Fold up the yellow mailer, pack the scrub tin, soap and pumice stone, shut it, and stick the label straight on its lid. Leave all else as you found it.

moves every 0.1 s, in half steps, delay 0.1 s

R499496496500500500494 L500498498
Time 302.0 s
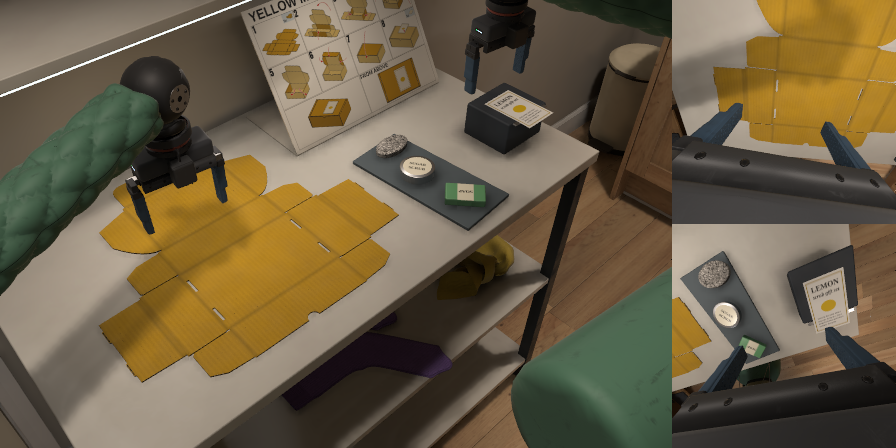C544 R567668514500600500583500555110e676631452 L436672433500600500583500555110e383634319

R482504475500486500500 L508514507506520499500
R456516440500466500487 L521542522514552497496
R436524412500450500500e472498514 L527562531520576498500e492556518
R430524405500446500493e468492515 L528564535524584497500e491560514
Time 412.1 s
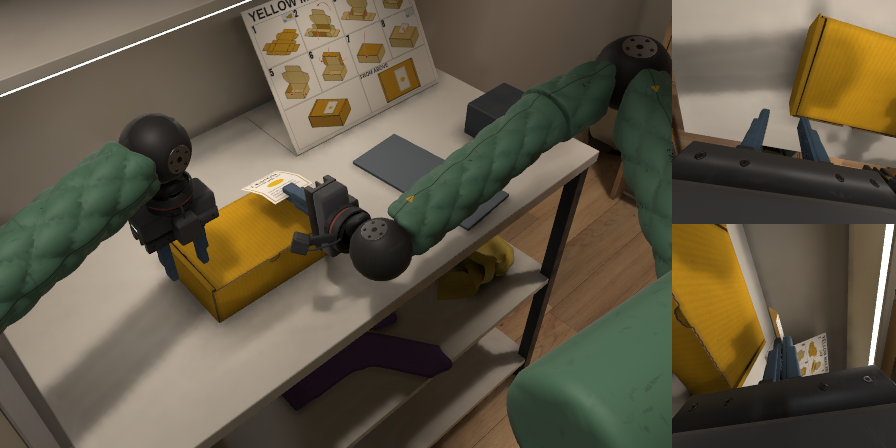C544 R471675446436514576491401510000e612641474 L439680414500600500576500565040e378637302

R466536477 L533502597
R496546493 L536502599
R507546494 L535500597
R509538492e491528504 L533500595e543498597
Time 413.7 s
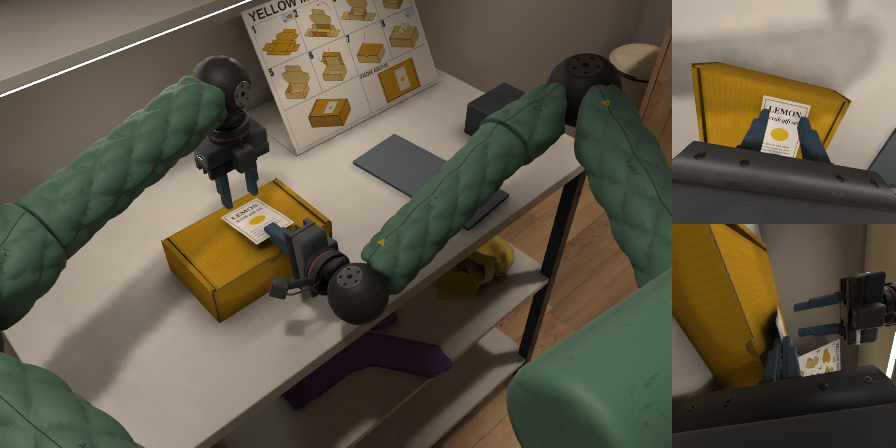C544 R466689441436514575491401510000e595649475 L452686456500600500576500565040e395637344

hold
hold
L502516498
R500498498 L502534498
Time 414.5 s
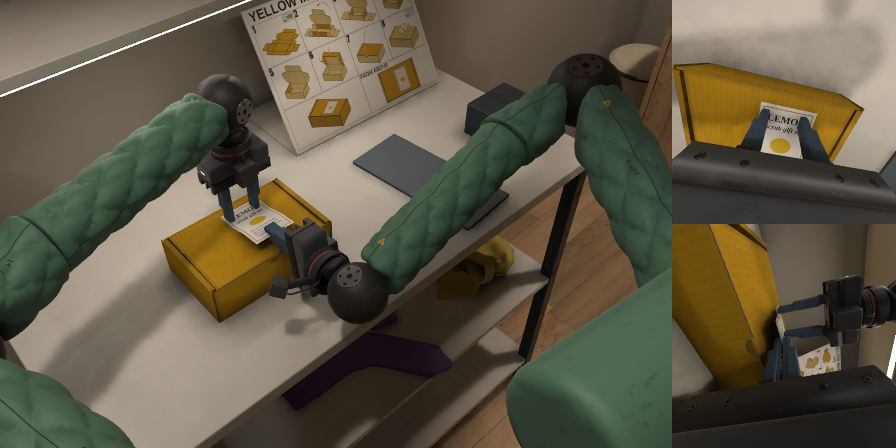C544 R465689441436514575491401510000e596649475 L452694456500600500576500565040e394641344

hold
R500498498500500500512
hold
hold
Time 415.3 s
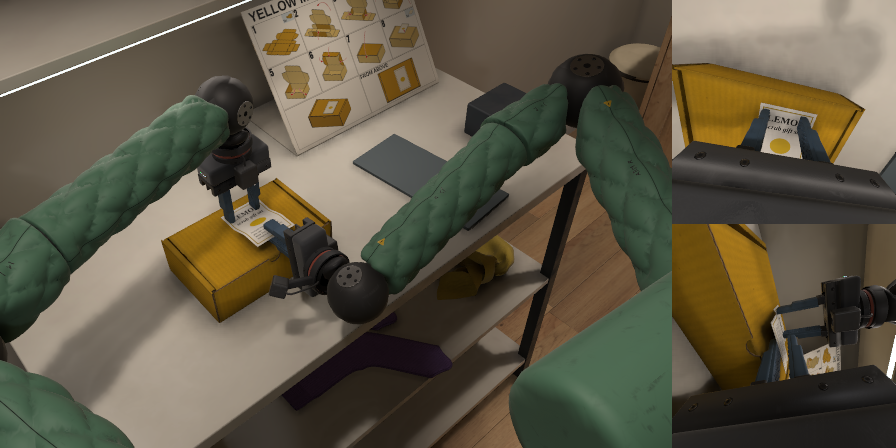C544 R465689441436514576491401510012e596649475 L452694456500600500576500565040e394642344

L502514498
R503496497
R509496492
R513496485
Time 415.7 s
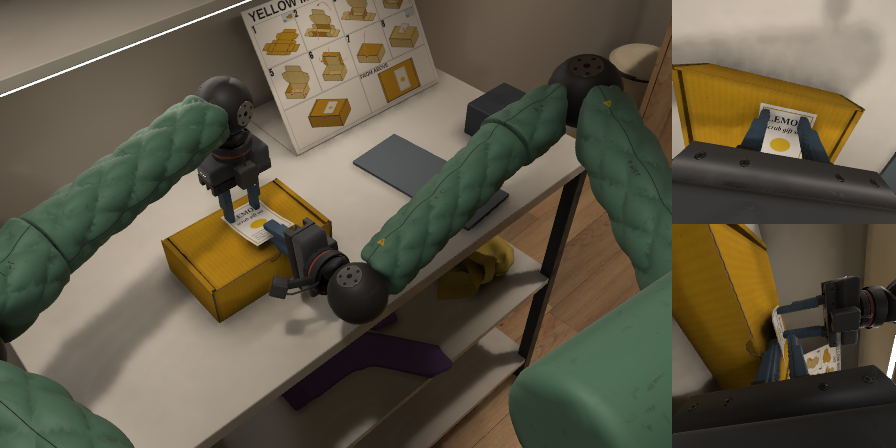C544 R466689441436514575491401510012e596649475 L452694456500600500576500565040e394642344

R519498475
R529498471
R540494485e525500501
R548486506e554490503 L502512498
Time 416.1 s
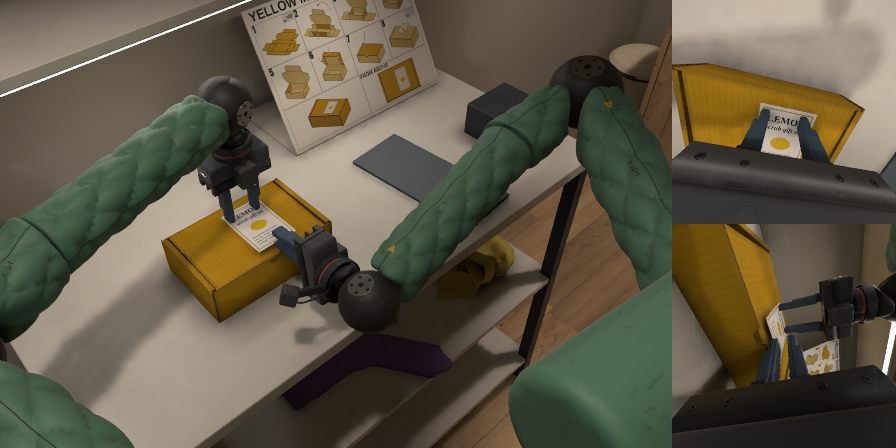C544 R470689436436514575491401510012e596650475 L452694456500600500576500565040e394642344

R553468527497500497500e580482499 L502500500
R558452541490500492514e603472494 L507486494
R559444545483500485500e616462489 L528484469e499494494
R556444543477500480530e613458482 L545488445e493494485
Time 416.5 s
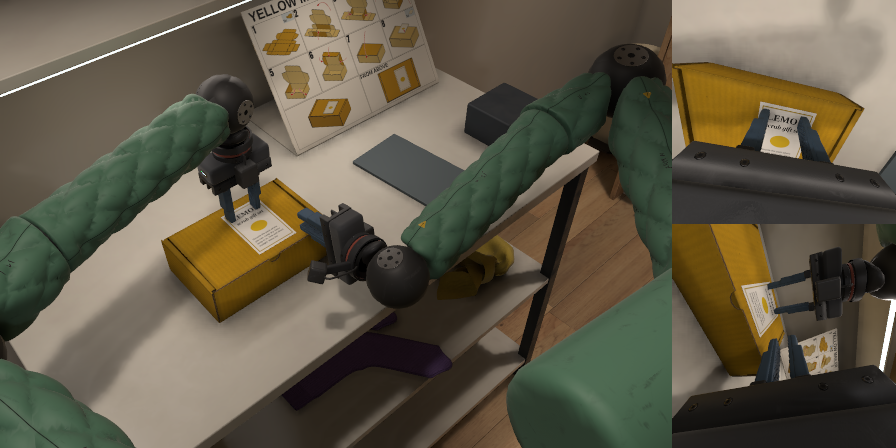C544 R481683443437520575487402515024e611645474 L453693455500600500576500565040e394641344

R556442541475500477500e608458477 L537506453e492506491
R554442544473500477517e603462474 L516522478e497518503
R553446546470500476500 L501522496
R548454543475500479500 L498508500
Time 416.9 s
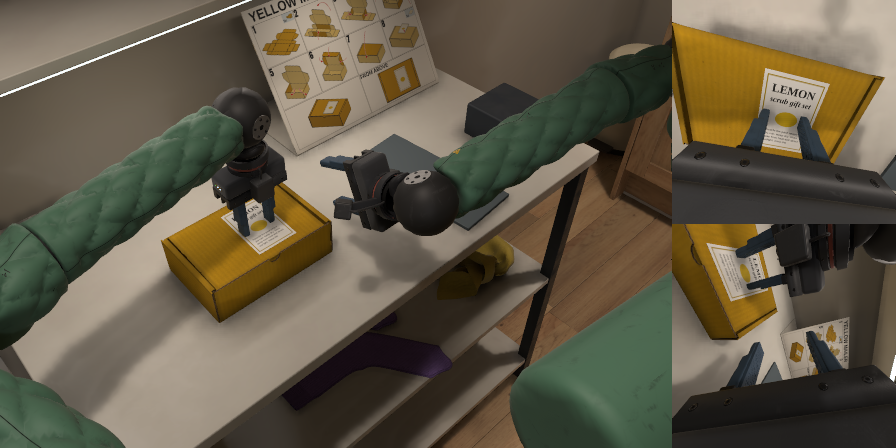C544 R493672452441542569472409532061e635635470 L459694448500600500576500565040e392640341

R530468526483500487500 L498496500
R512486508 L501486496
R500496498500500498500 L520484471
L542490446
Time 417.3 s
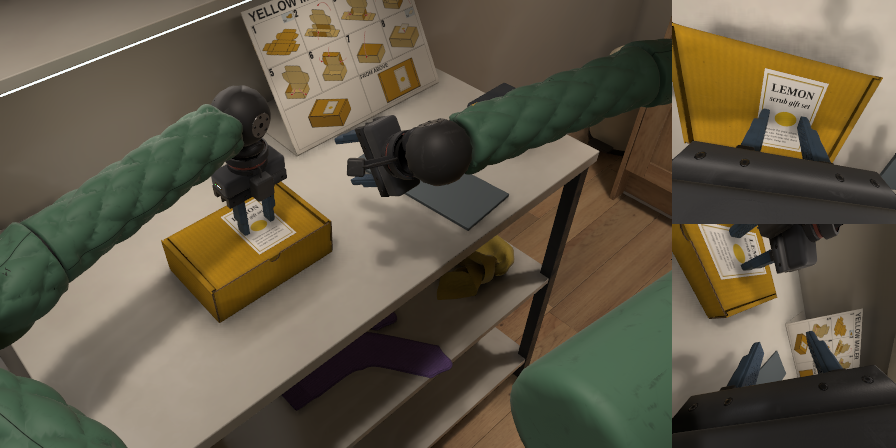C544 R498667457445554564465416541061e646632466 L459693448500600500576500565040e392640341

L537508453
L516520478e498512502
L502520498
L498508500
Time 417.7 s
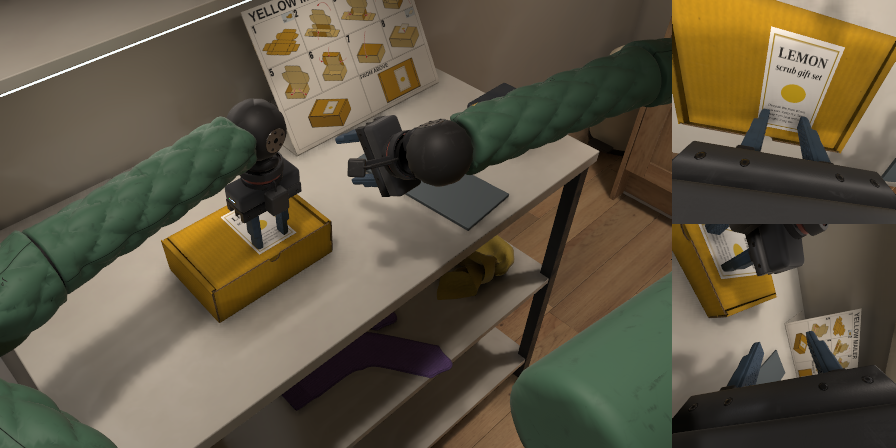C544 R499666457445554564465416541061e646632466 L465694441500600500576500565040e391640339

L498494500
L497478495500500500507
L486454474
L475438448500500500515
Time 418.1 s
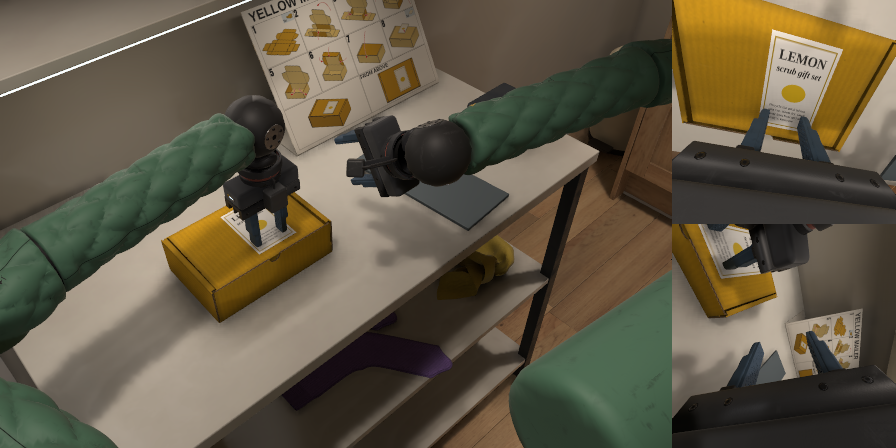C544 R498667457445554564465416541061e646632466 L465692441500600500576500565043e391639338

L466430436
L463432434500500498507e477480440
L464434436e481480443
L464434436500500500508e481482439
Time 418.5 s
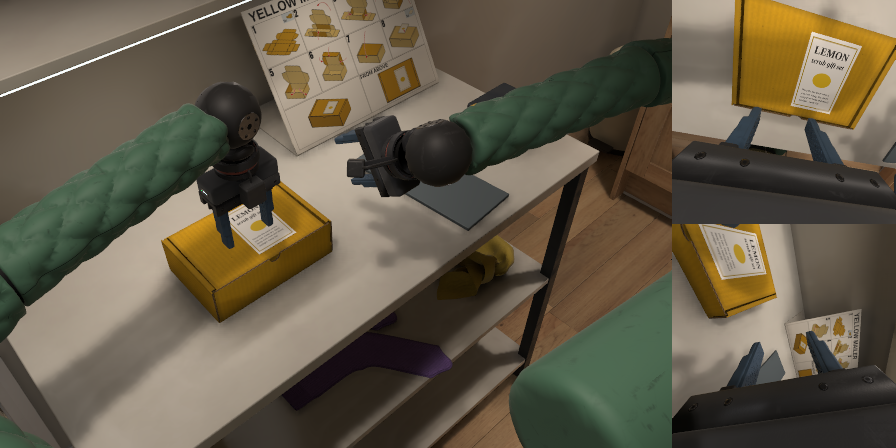C544 R498666457445554564465416541061e646632466 L458679428500600500576500565062e387634327

L466436438e483486442
L467438442
L479458460
hold
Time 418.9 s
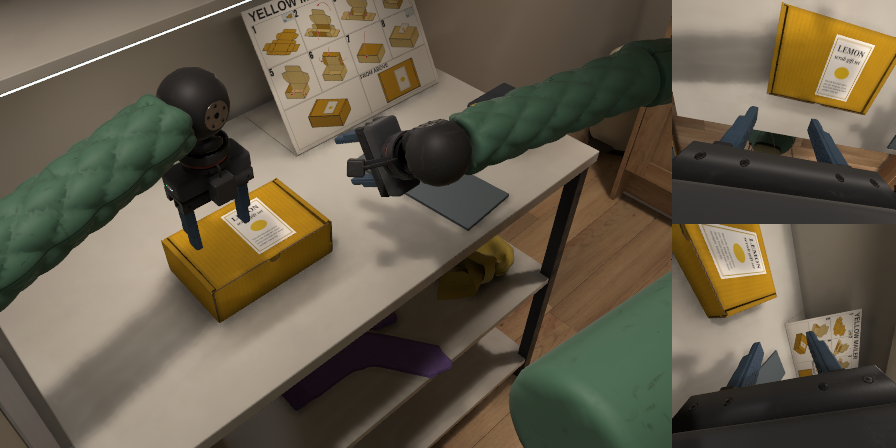C544 R498667457445554564465416541061e646632466 L451666417500600501576500565070e383630313

L502498498
hold
hold
hold
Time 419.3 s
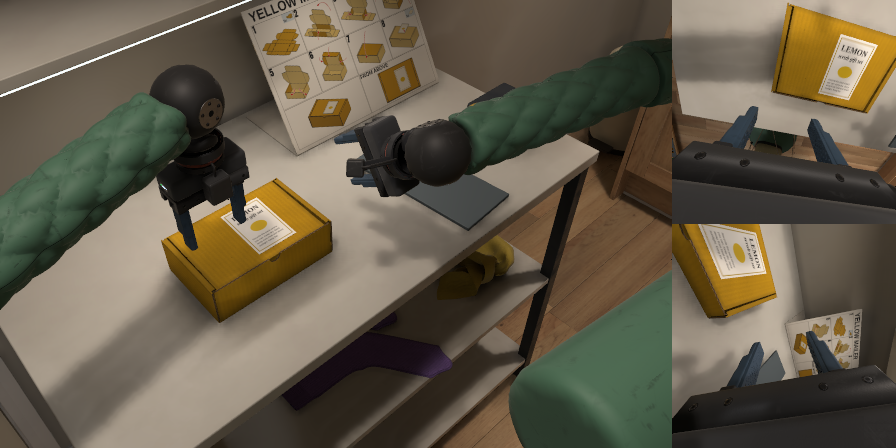C544 R498667457445554564465416541061e646632466 L451666416500600500576500565070e383629311

R501496496
R501496496
hold
hold
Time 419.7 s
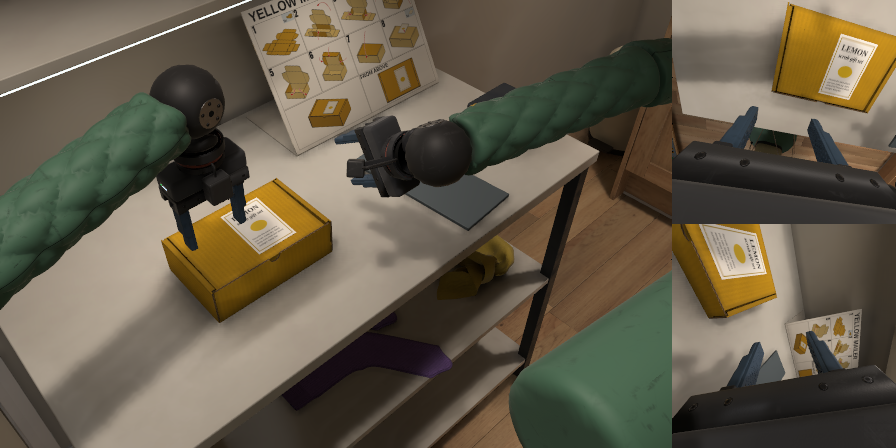C544 R498666457445554564465416541061e646632466 L451666416500600500576500565070e383629311

hold
hold
hold
hold
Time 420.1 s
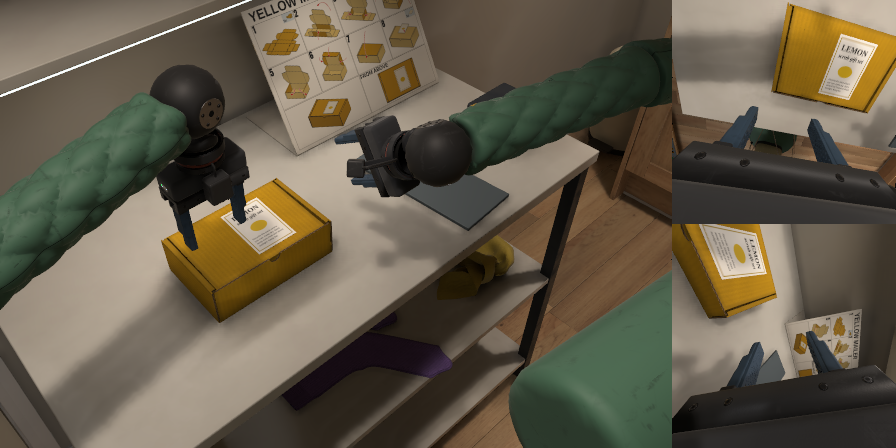C544 R498667457445554564465416541061e646632466 L451666416500600500576500565070e383629311

hold
hold
hold
hold
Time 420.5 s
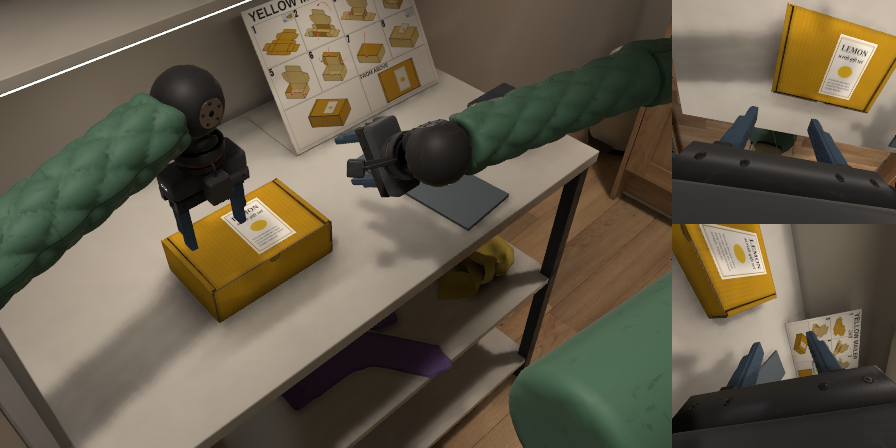C544 R498667457445554564465416541061e646632466 L451666416500600500576500565070e383629311

done
